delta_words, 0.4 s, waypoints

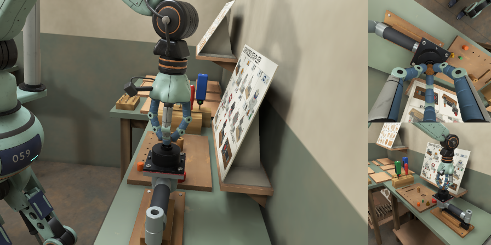R -16 268 585, -1 100 0, 7 0 100, 14, tips 0 -15 146, 14 8 146, -13 8 146. Base. Camera 466, 3 37 93, 100 -8 0

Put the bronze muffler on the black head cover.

R left 1 down 3 close 14t500508496i489494494m510494494 B500500500
